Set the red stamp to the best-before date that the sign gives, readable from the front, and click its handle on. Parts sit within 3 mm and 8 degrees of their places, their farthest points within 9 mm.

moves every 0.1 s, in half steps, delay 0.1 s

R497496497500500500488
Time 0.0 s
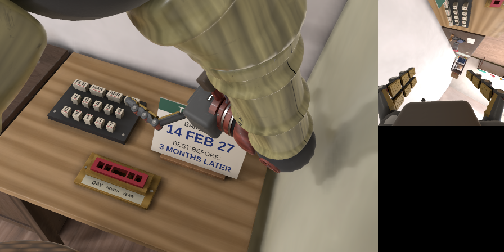C553 R493611364430520568444543429132e488513286

R496502502493498494500
R494510505481496487500
R491518513474494481500
R487528519471494480500
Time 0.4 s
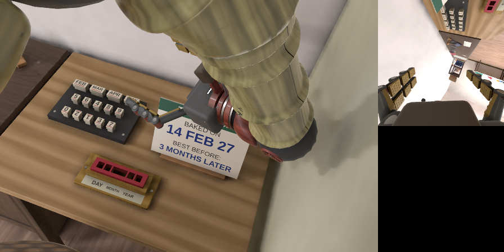C553 R492613365430529565447539425132e486512286

R486534522471494480500
R488534521471496480500
R488534521470496478500
R488534521471494480500
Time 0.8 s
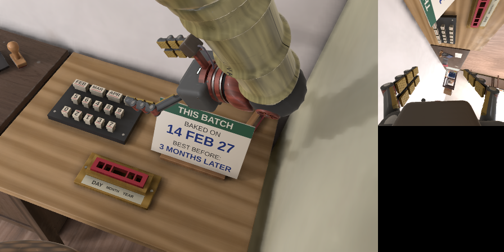C553 R490620371433551553455529415120e481509289

R488532521473494479500
R488534521471494480500
R486532522471494480500
R486532522471494480500
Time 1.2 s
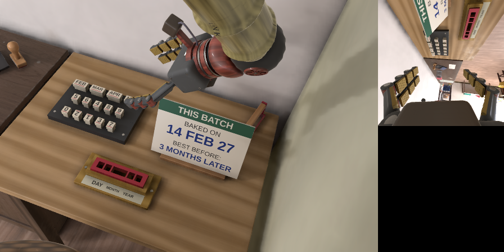C553 R488628376439570537462516409120e477509294

R489528518471494480500
R492520512471494480500
R496510506480496485500
hold
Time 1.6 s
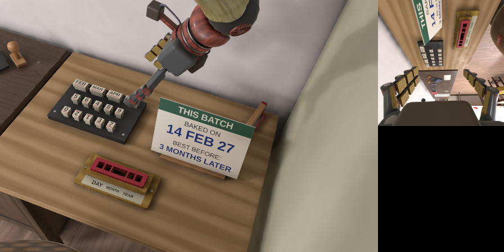C553 R486634380447582521467503406120e474509301

R498498496
R498496496
R497496499500500500500
R497496499
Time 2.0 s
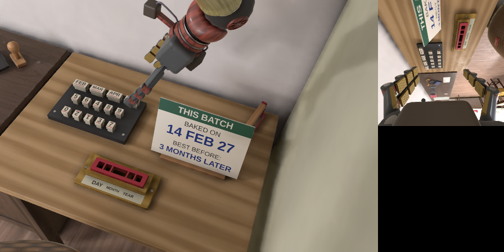C553 R486634380449584518468500405120e473509302

hold
hold
hold
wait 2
R490504502498500490460
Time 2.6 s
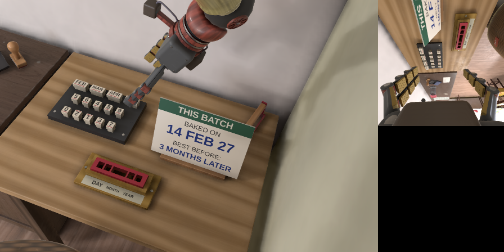C553 R486634380449585517468500405120e473509302

R480512505494500481460
R459524512492500477460
R445536519492500477500
R428548526494498476460
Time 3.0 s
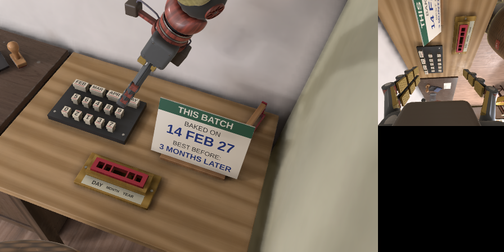C553 R480638382460591513467499406115e469508303

R419554530494500476460
R413558531492500477460
R415560530493500479460
R417562531495500478460
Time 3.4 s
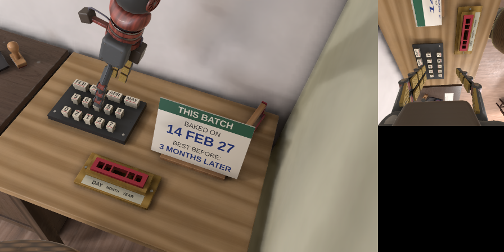C553 R464650389475597507468499405081e460510310

R423566528495500478460
R432576524495500478468
R447586520495500478500
R466586511495500480500
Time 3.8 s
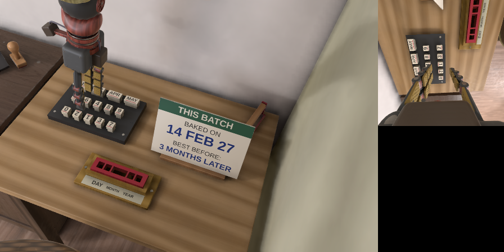C553 R448666395491600502467499405045e450517323

R483574506498500486500
R494552501499500492500
R500532496
R503512497
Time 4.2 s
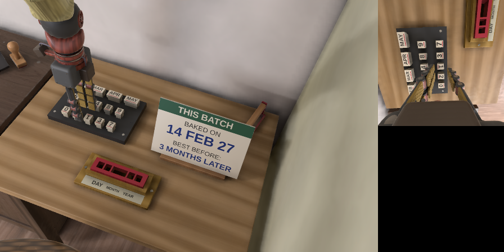C553 R444680397501600499467500405036e444527334

R503502497
hold
hold
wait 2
R503496497
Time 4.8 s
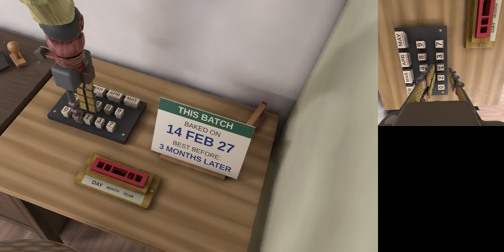C553 R444682397500600500467500405036e444528335

R503494497
hold
hold
hold
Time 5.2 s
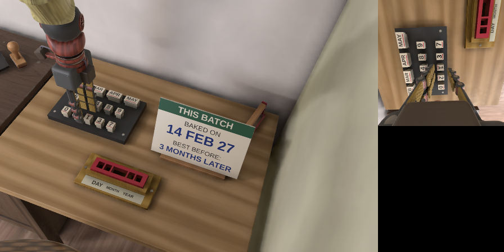C553 R444681397500600500467500406036e444528335

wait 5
R507498497
R514500496
R515506495
R511514495
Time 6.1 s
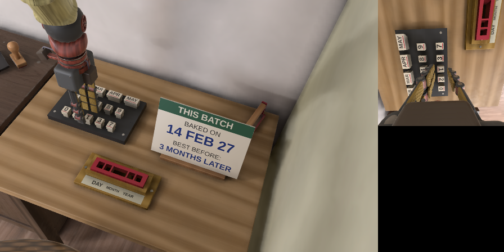C553 R446682397500600500467500406036e445528335

R505514498
R502510499
hold
R501500497
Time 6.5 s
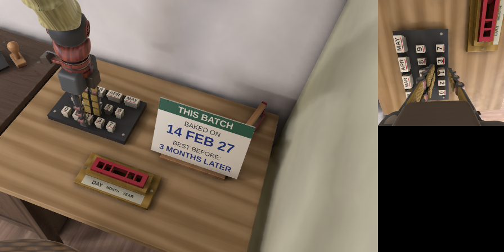C553 R447685396500600500467500405036e445530336

R501498497
R501498497500500500464
hold
hold
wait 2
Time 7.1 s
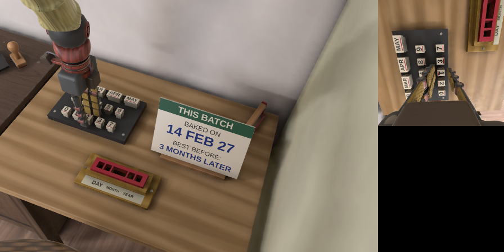C553 R447685396500600500467500405031e445530337

hold
hold
hold
hold
